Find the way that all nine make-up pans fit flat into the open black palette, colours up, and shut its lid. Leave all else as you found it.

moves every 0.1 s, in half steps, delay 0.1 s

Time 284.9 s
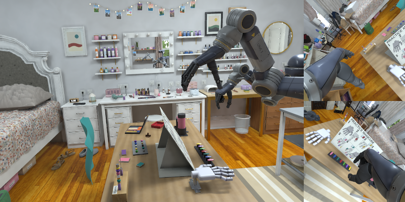C512 R603575536500600500401500484026t515518624i515576625m507544574r490540566l479539560e689573564 L542526428500600500598500482096t515512623i521394624m504394625r487393622l472396602e614529454

B492563419
B492564418
B493564418
B493562420
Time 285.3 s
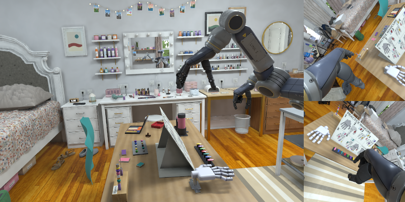C512 R629574524500600501401500511026t515518624i515576625m507544574r490540566l479539560e720572524 L540526437500600500590500456096t515512623i521394624m504394625r487393622l472396602e615529442

B493559422
B494557425
B495556428
B494552433
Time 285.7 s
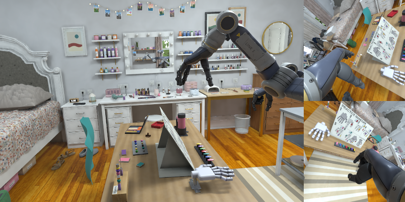C512 R646574510501600500406500534026t515518624i515576625m507544574r490540566l479539560e733571493 L539526446500600500577500436096t515512623i521394624m504394625r487393622l472396602e611528434

B494547438
B495541443
B495538449
B494533457
